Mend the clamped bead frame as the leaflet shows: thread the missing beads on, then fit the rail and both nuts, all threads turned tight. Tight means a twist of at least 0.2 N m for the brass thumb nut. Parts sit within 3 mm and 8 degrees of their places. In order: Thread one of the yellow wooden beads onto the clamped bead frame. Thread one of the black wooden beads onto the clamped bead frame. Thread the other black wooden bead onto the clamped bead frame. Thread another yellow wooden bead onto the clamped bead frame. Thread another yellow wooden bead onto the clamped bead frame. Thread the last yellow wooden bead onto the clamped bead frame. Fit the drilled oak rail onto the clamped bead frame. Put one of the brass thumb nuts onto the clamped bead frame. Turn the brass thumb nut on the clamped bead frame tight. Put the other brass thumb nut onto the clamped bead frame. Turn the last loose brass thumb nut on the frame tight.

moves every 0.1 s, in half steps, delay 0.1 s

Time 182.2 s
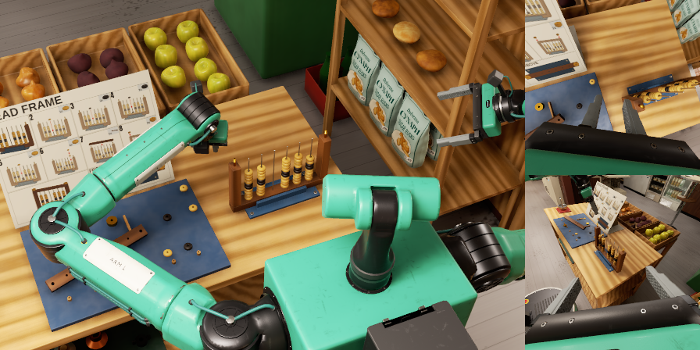C549 R602812560416550522510475596110e679865515 L469849565501591541600500498035e406814475

L473598492500494500500
L475598492500494500500
L476598490
L478596491502496501500e495542482
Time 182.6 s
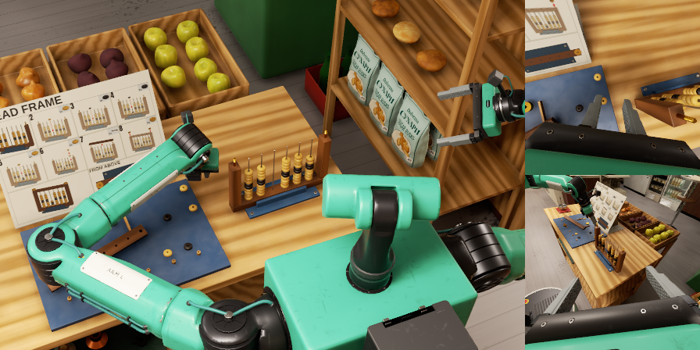C549 R603812560416550522510475596110e679865515 L464871563499591541600500502035e404825470

L479590494502496501500e498534487
L487566496
L495542496
L499518498
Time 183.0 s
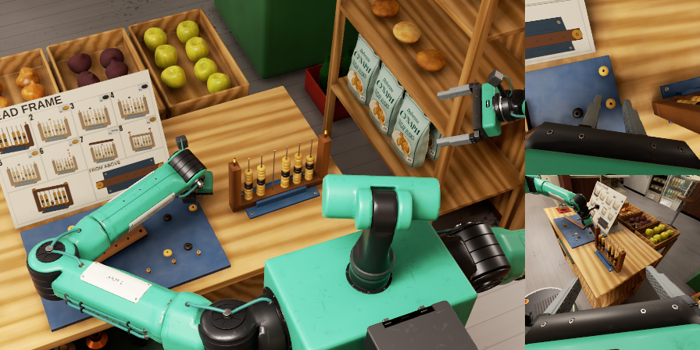C549 R602812560416550522510475596110e679865516 L461886563498591541600500504035e404831468

hold
hold
L501508496500500500497
L503518497500500500497
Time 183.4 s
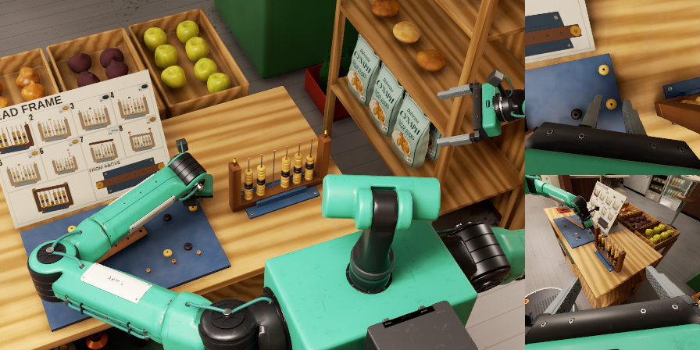C549 R603812560416550522510475596110e679865516 L461888563498591541600500504032e404831467

L501526498
L501530498
L501528498
L499518498
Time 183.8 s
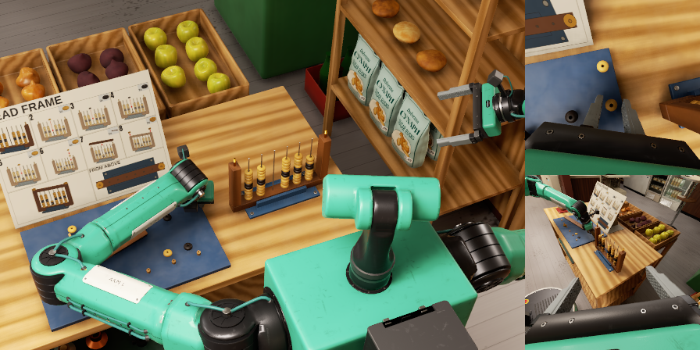C549 R602812560416550522510475596110e679865516 L461894563498591541600500504032e405835468

hold
L499500498
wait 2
L501500498500500500497
hold
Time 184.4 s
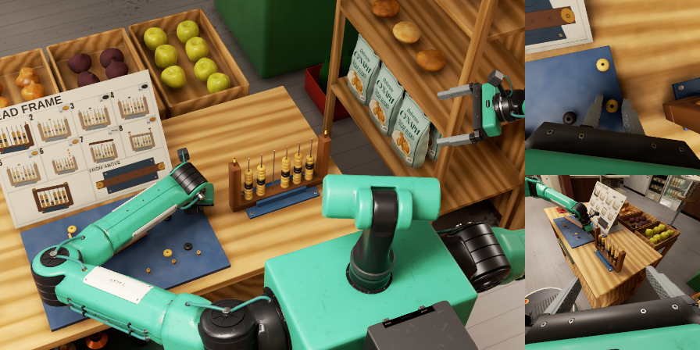C549 R602812560416550522510475596110e679865516 L461895563498591541600500504032e405835468

L499498498500500500497
L499498498
L499498498500500500497
L501498498
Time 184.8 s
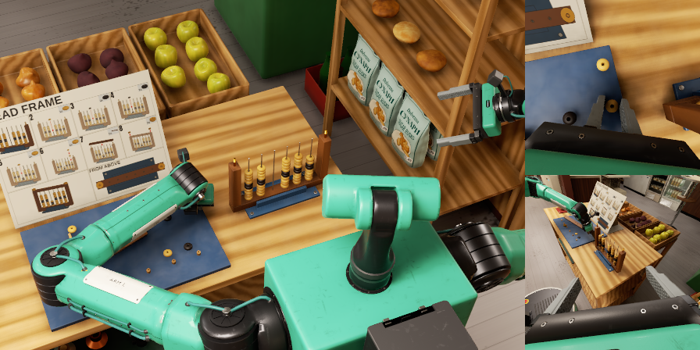C549 R602812560416550522510475596110e679865516 L461895563498591541600500504023e405835468

L501498498501500498497
hold
L499498498500500500497
hold
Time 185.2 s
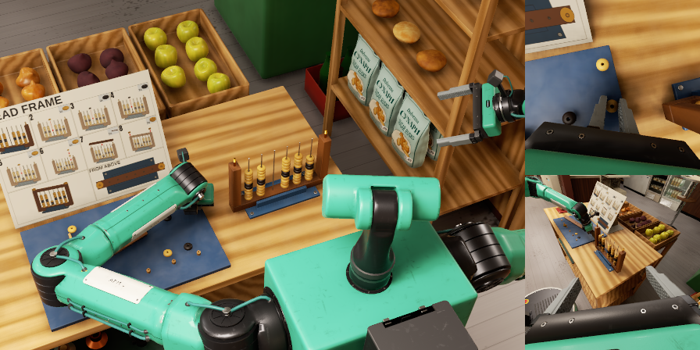C549 R602812560416550522510475596110e679865516 L461895563499591541600500504019e405835467

L499498498500500500497
hold
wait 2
L501482498
L501462498
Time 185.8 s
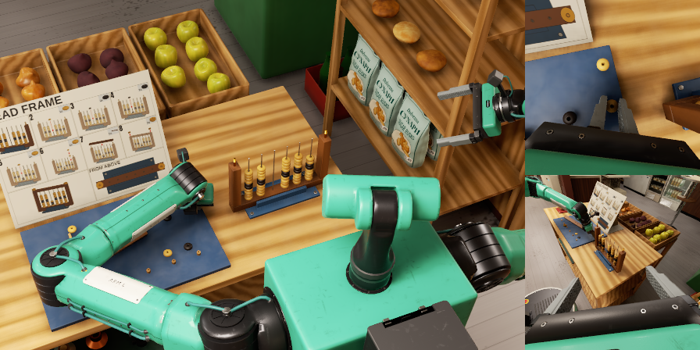C549 R602812560416550522510475596110e679865516 L461895562499591541600500504019e404835467

L506434500
L512410502500502500500e500456515
L520398502500504500500
L524396503500504500500
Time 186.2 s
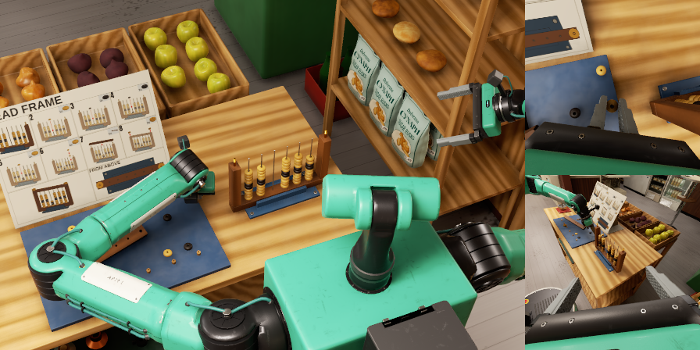C549 R602812560416550522510475596110e679865515 L463879563499591541600500503019e404826470

L524394503500506500500
L524394503500506500500
L526396504500506500500
L532398506500506500500e518446529
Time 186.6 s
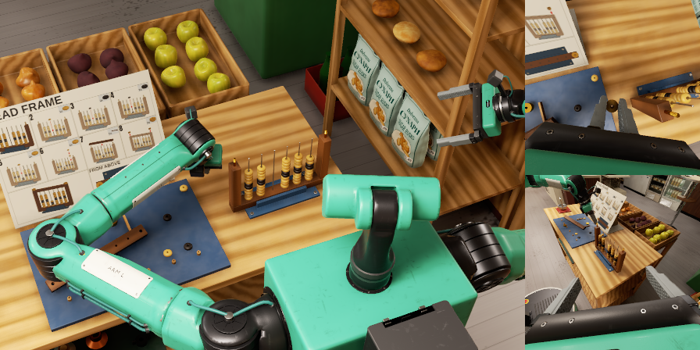C549 R602812560416550522510475596110e679865515 L469856564501591541600500499019e406817474

L542402507500508500500
L551408510500510500500
L571436513500514500500
L589466517500518500500
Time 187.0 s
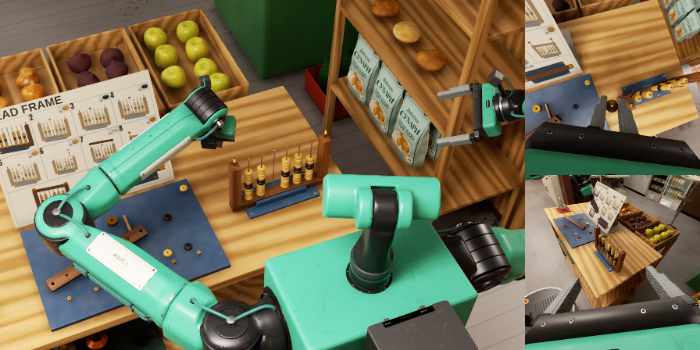C549 R603812560416550522510475596110e679865515 L479836566504591541600500492019e413806483

L597504517500520500500
L595532517502520501500
L590546515502518501500
L582548513501516498500
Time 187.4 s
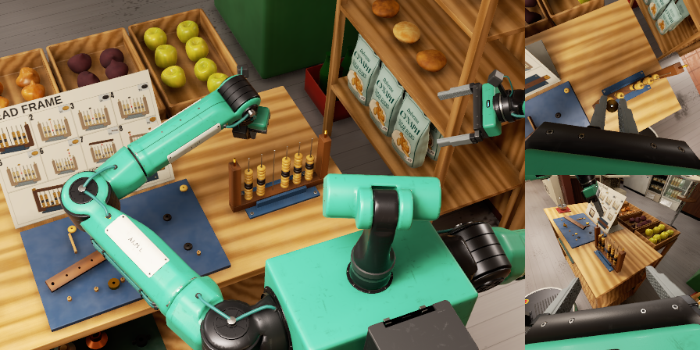C549 R603812560416550522510475596110e679865515 L500839571509591540597501477019e424808496

L555542506501512498500
L525534501
L507516498
hold
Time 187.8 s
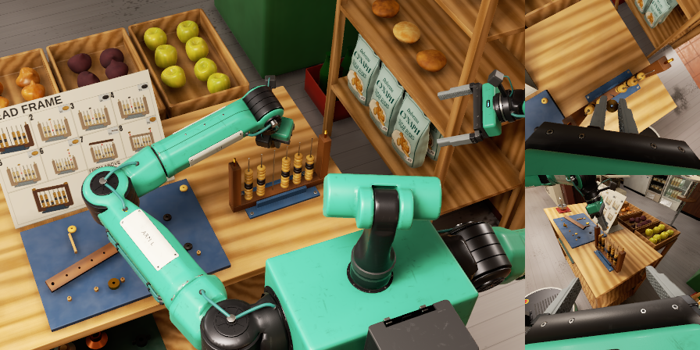C549 R603812560416550522510475596110e679865516 L511847573512591539596500470019e428812499

hold
hold
L503502505
L505506512
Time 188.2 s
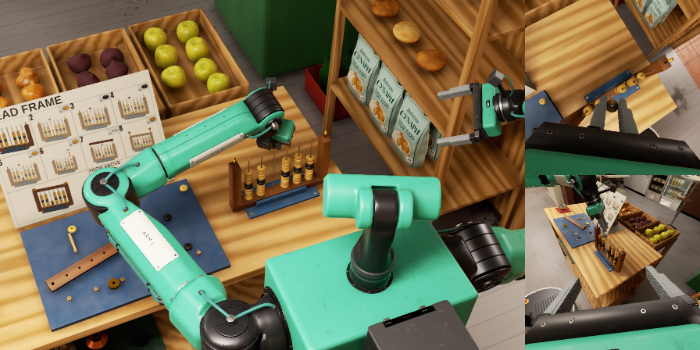C549 R603812560416550522510475596110e679865515 L511848573512591539596500470019e429812500

L505510512
L503510511
L503510505
L500512500
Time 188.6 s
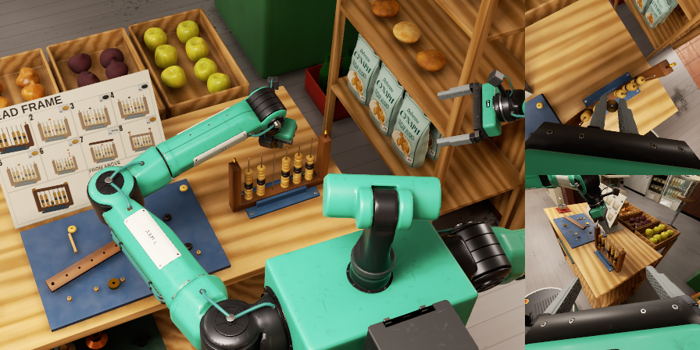C549 R603812560416550522510475596110e679865515 L512850576512591539596500470019e430814501

L499514498
L499514498
L499520498
L499526498
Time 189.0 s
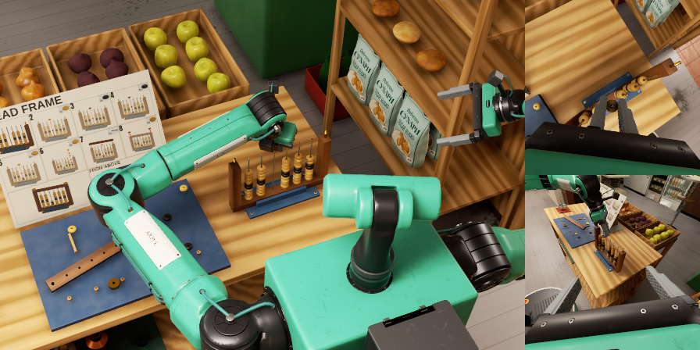C549 R603812560416550522510475596110e679865515 L512854576512591539596500471019e430816501

L499530498
L499526498
L499516496
hold
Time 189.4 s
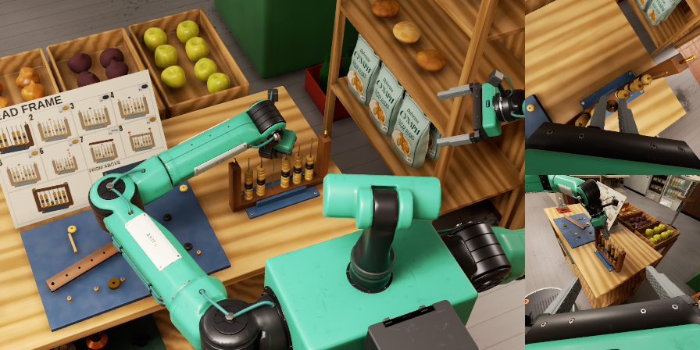C549 R603812560416550522510475596110e679865515 L512860576512591539596500471019e430819501

hold
hold
L499498498500502500508
hold
hold
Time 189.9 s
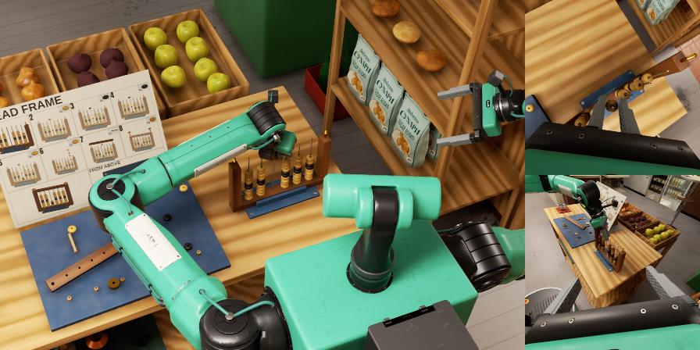C549 R603812560416550522510475596110e679865515 L512860576512591539595500470027e430819501

hold
L499488498
L499472498e503482503
L498450493500498500500e501468502
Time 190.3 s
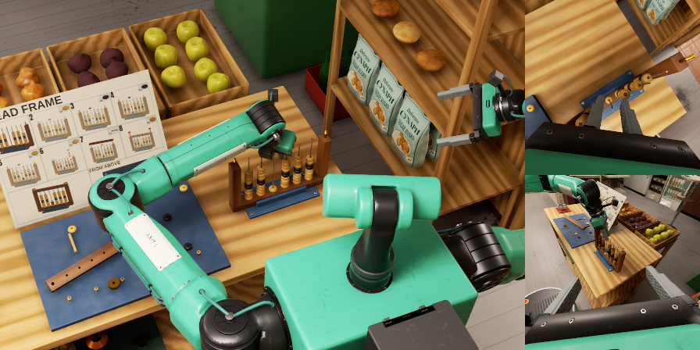C549 R602812560416550522510475596110e679865515 L512858576512591539595500470027e430817501

L496426484500496500500
L490424459500492500505
L481438425500486500500
L466466406498480499503
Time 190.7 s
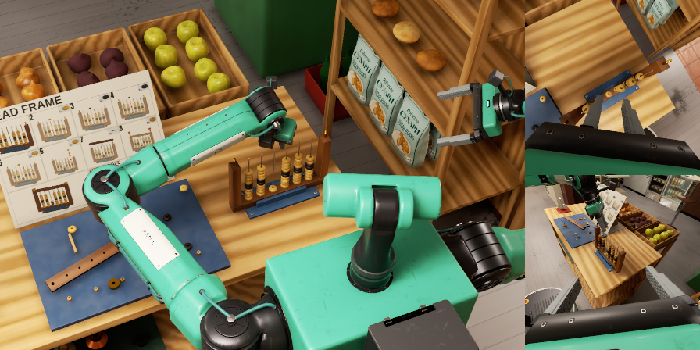C549 R603812560416550522510475596110e679865515 L510843567510591540597500476032e426809498

L449496407498476499500
L435524417498476501500
L427546432498476501500
L423562445498476501500
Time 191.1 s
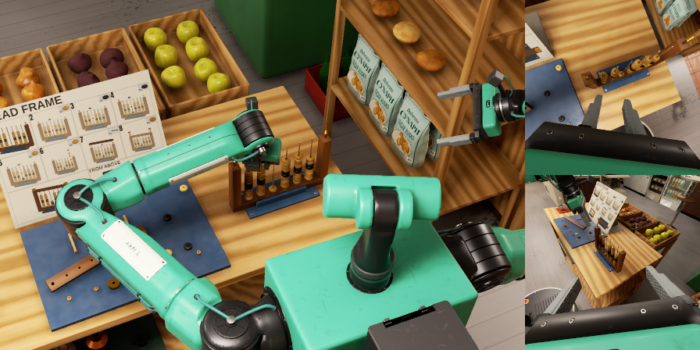C549 R603812560416550522510475596110e679865515 L497847550502591540600500494035e414811486

L422570453496478499500e450532432
L422572459496480499500
L421572463498480501500
L423574464498480499500
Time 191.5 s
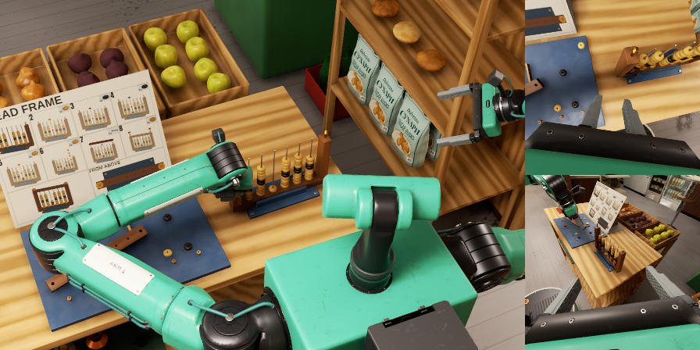C549 R603812560416550522510475596110e679865515 L480863541496592538599500510035e404819470

L423574464498480499500
L425574466500482500500
L430574468500482500500
L447566475498486501500e485520454
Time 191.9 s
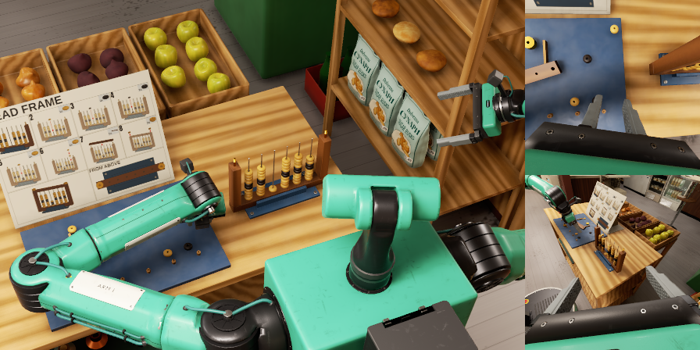C549 R602812560416550522510475596110e679865515 L464880534491593537597499524035e397827454

L471550487e494514477
L491530495500498500500e502514494
L499514498e501508498
Le501500502
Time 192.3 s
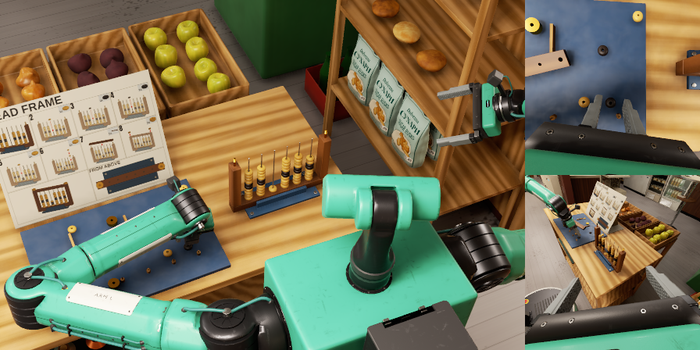C549 R602812560416550522510475596110e679865515 L460888533490593536596500527035e397829451

hold
hold
L501512498500500500497
L499526498
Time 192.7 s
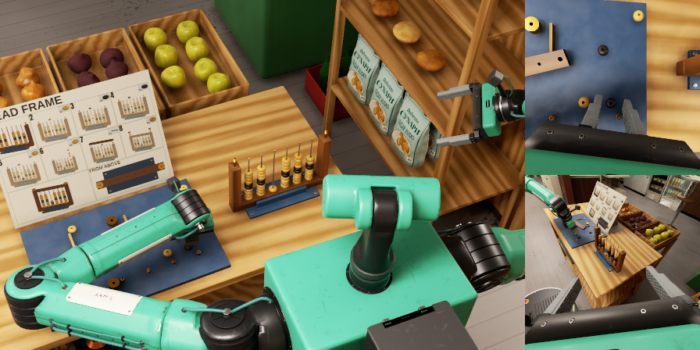C549 R602812560416550522510475596110e679865515 L460889533490593536596500528034e397829451

L499532498
L499530498
L501520498
L501510498
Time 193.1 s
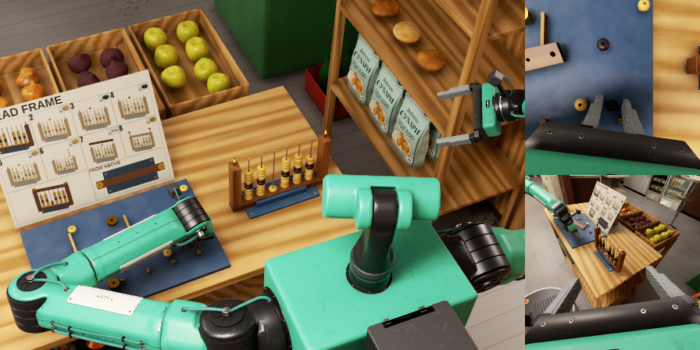C549 R602812560416550522510475596110e679865515 L460895532490593536596500528032e397832451

hold
hold
L501498498502500501497
hold
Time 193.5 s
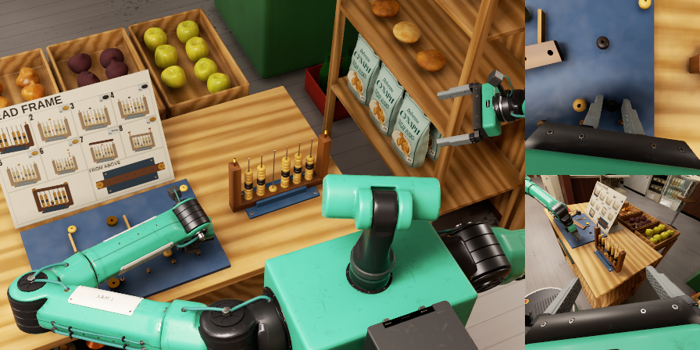C549 R602812560416550522510475596110e679865515 L460895533490593536596500528029e397833451

L499500498500500500497
hold
L499498498500500500497
L501498498
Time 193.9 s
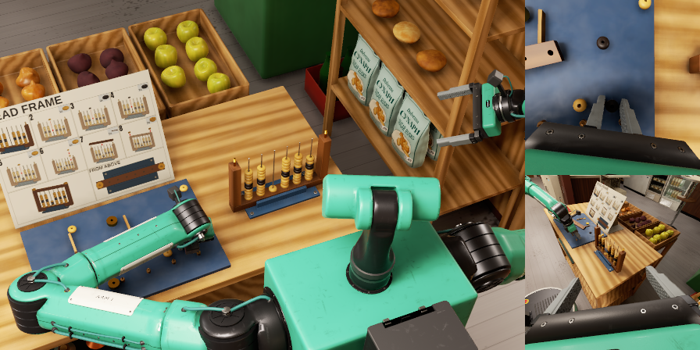C549 R602812560416550522510475596110e679865515 L459896532490593536596500528023e397833451

L501498498500500500497
hold
L499498498500500500497
hold
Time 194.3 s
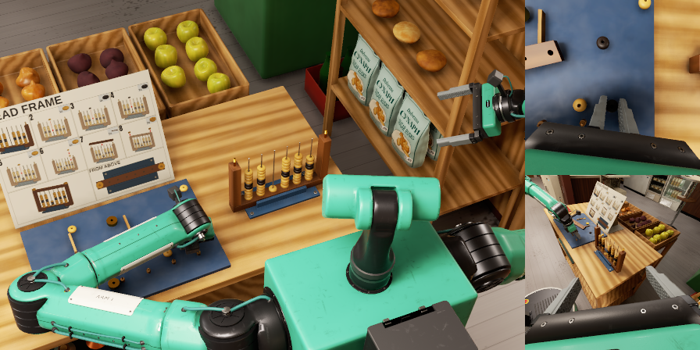C549 R602812560416550522510475596110e679865515 L460896532490593536596500528019e397833451

L501498498500500500497
hold
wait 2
L499484498
L502466499
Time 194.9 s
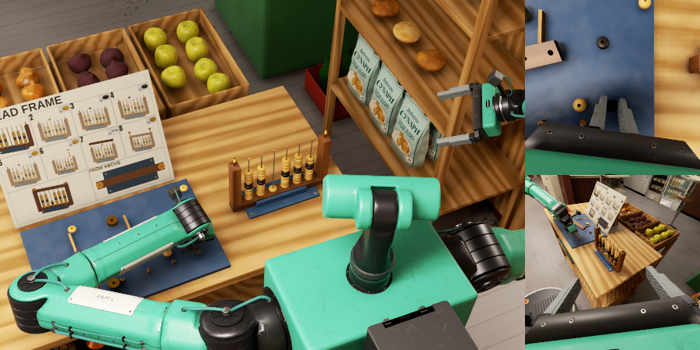C549 R602812560416550522510475596110e679865515 L460895532490593536596500528019e397832451

L519444506500504500500
L538428514500510500500e507468538
L553422518500514500500e513464552
L564422522500516500500e520466563
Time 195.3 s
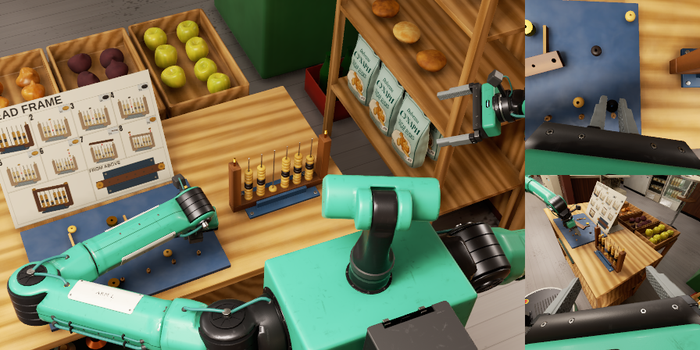C549 R602812560416550522510475596110e679865515 L465882535491593537597500523019e399826458

L568424523500518500500
L568424525500518500500
L568426525500518500500
L568426525500518500500
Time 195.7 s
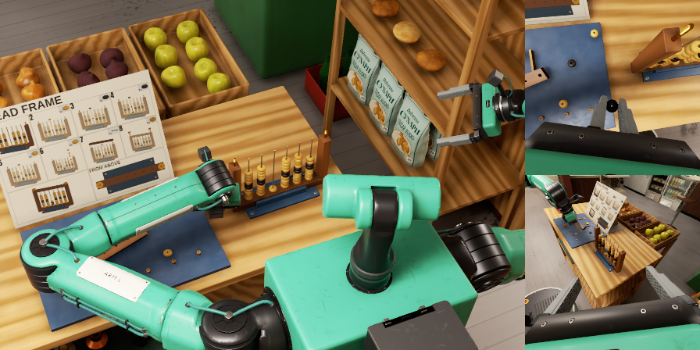C549 R602812560416550522510475596110e679865515 L480865540496593537600500509019e405819472

L567426527501518498500
L568428531501520498500
L570434538502522501500e546464560
L567442548502522501500e553466560
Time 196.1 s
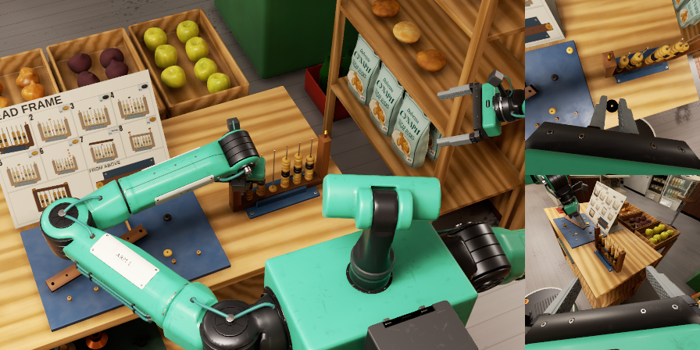C549 R602812560416550522510475596110e679865515 L496850547502593537600500494019e415811486

L560460562501522498500e554480556
L550480576501522498500e553496552
L537504585502522499500e547508544
L523520580502518501500
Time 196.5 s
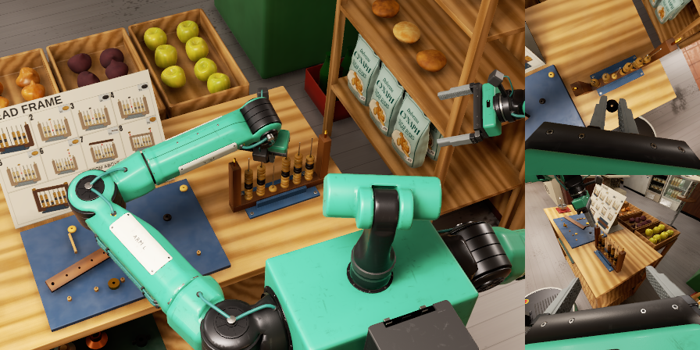C549 R603812560416550522510475596110e679865516 L509843563508593536597500477019e426809498

L513528554502512501500
L505528525502506499500
L498518506
hold
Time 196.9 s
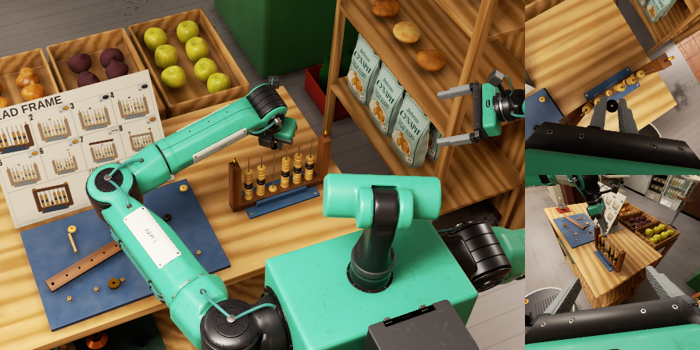C549 R603812560416550522510475596110e679865516 L512849573511593535595500470019e430812501

hold
hold
L499500502
L502502507
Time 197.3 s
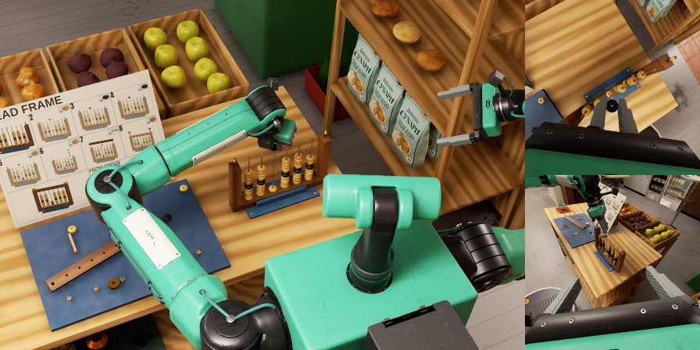C549 R603812560416550522510475596110e679865515 L511849573511593536595500470019e430812501

L503502511
L503502511
L501508504
L501512498
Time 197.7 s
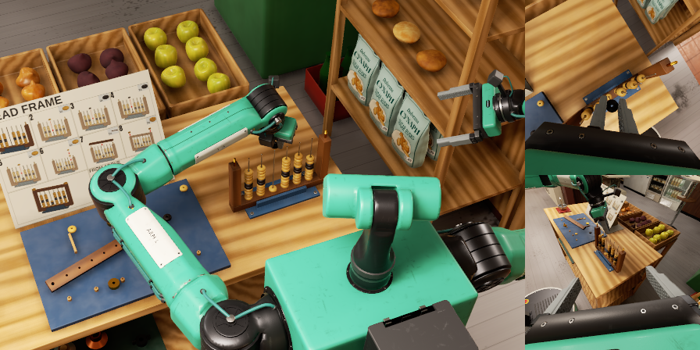C549 R603812560416550522510475596110e679865516 L512850576511593536595500470019e431813502

L499512498
L499514498
L499520498
L499528498
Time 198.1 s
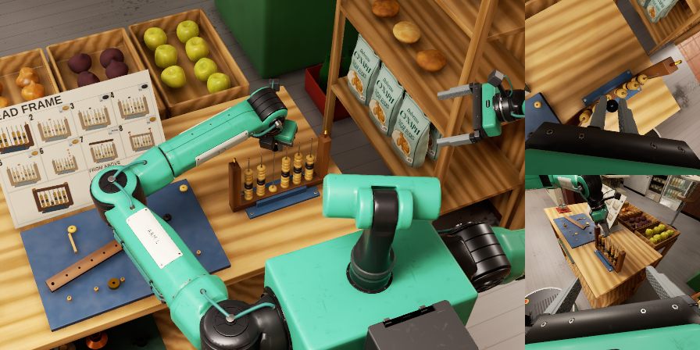C549 R603812560416550522510475596110e679865516 L512854576511593536595500470019e431815502

L499530498
L499528496
L499516496
L499502498
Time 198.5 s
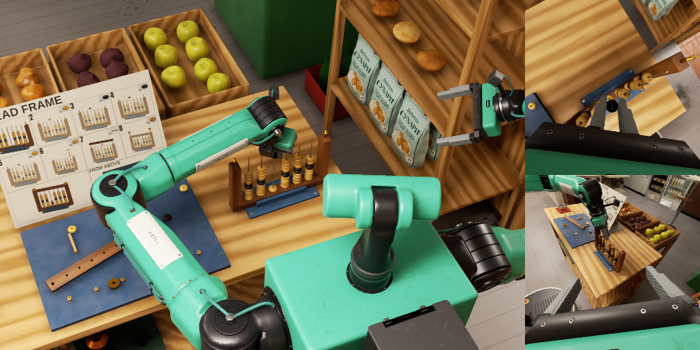C549 R603812560416550522510475596110e679865516 L512860576511593536595500470019e431818502

hold
hold
L499498498500500500510
L499498498500500500508
hold
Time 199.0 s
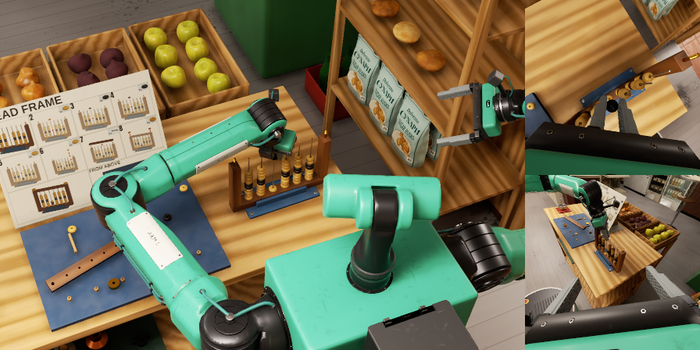C549 R603812560416550522510475596110e679865516 L512860576511593536595500470029e431818502

hold
L501496498
L499482498
L499466498
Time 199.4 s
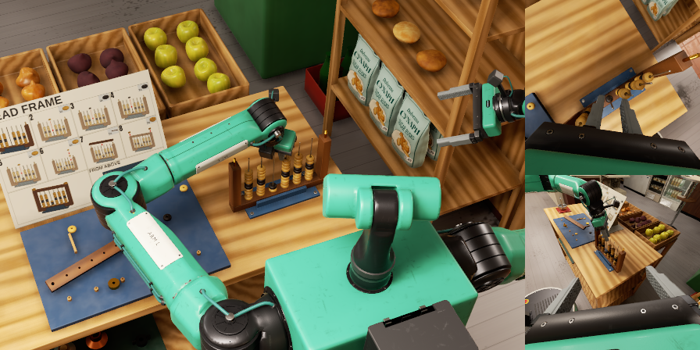C549 R603812560416550522510475596110e679865516 L512860576511593536595500470027e431817502

L494442498
L485426502500498500504
L457430510502490501500
L430448518502484501503
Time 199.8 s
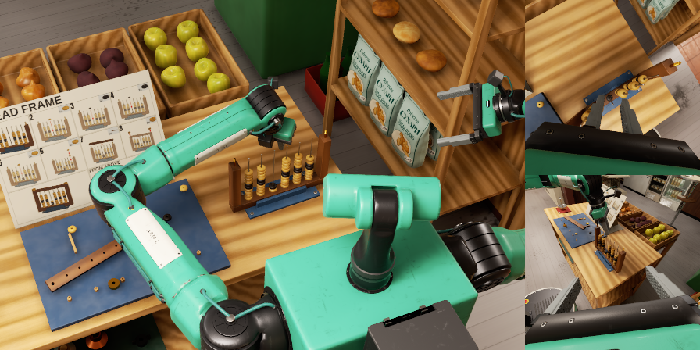C549 R603812560416550522510475596110e679865516 L510847577511593536596500471031e430810501

L409468518500480500500
L400488511501476498500
L402512493502474499500
L409536476502476501500
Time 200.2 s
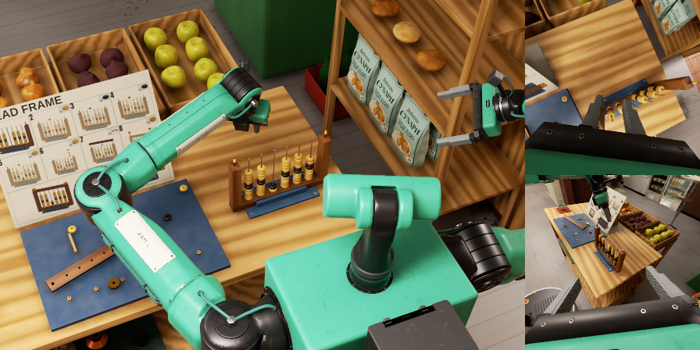C549 R602812560416550522510475596110e679865516 L490842580505592538599499488034e421810493

L416550466502478501500
L422558461502478501500
L427562457500478500500e456524445
L432564454500480500500
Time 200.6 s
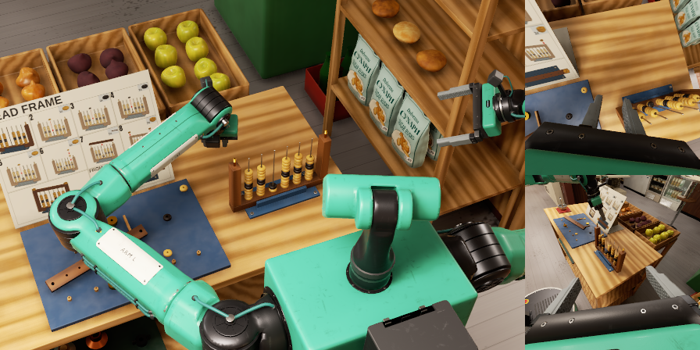C549 R602812560416550522510475596110e679865516 L472854573498592540600500505034e410816481

L435566453502480501500
L435568453502480501500
L435568453500480500500
L437568453500480500500
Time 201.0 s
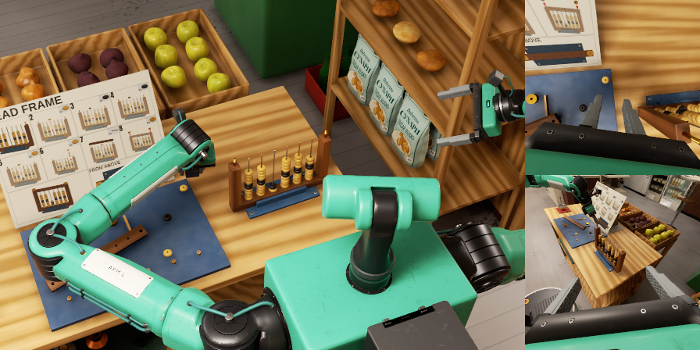C549 R603812560416550522510475596110e679865516 L457869563492591540598500520034e402823467

L442568457500482500500
L449564463500486500500
L467552477502492501500
L487538488500496500500
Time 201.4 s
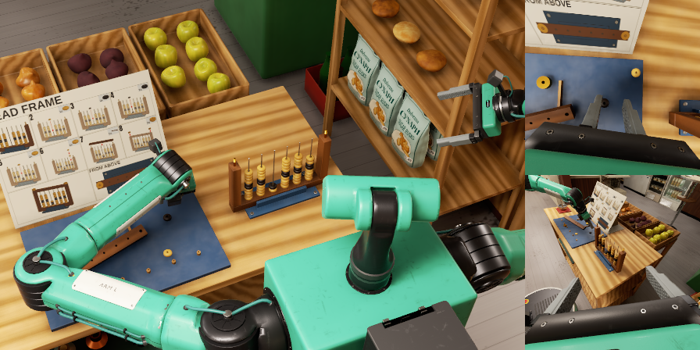C549 R602812560416550522510475596110e679865516 L445883555487591539595500532034e399829457

L499518496
L501504498
hold
hold
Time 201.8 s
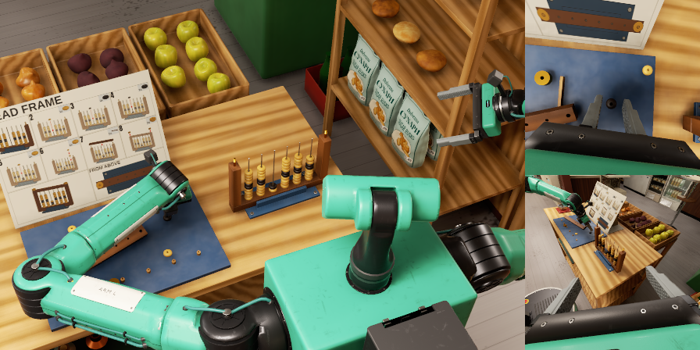C549 R602812560416550522510475596110e679865516 L445887554487591538594500533034e399830457

L501512498e503500505
L502526501e503504505
L502532501
L501532498
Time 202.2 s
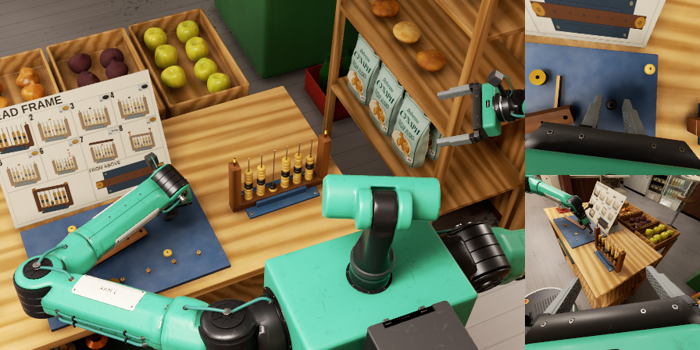C549 R602812560416550522510475596110e679865516 L445892555487591538594500533034e399831458

L501522496
L501510498502500501500
hold
hold
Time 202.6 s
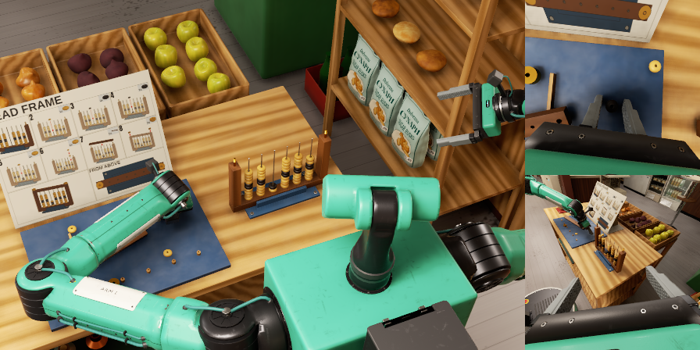C549 R602812560416550522510475596110e679865516 L445895555486591539594500533034e400833458

L499498498500500500497
hold
L501498498500500500497
hold
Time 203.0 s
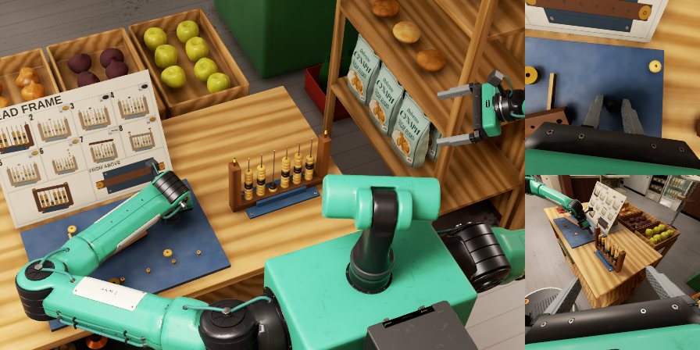C549 R602812560416550522510475596110e679865516 L445895555486591539594500533028e400833458

L499498498500500500497
hold
L501498498500500500497
hold
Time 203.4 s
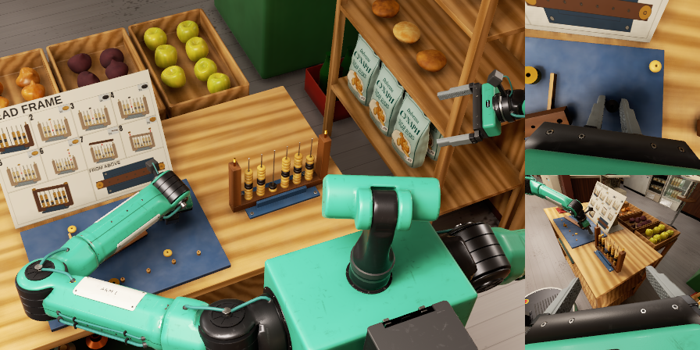C549 R602812560416550522510475596110e679865516 L445895555486591538594500533022e400833458

L501500498500500500497
hold
L499498498500500500497
hold
